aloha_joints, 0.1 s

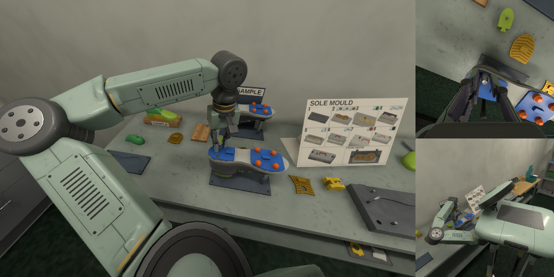R joints -47 112 67 123 59 96 95, 553 -129 990, 0 0 -100, 5 -100 0, 22. Torso joints 617. Base. Head -12 45. Camera 235 -17 1349, 69 -15 -71, -21 -98 0
[-0.824, 1.955, 1.172, 2.148, 1.032, 1.673, 1.663, 0.18, 0.617, 0.000, 0.000, 0.000, -0.208, 0.785]

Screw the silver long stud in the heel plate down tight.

[-0.837, 1.967, 1.177, 2.150, 1.023, 1.652, 1.168, 0.18, 0.618, 0.000, 0.000, 0.000, -0.211, 0.784]
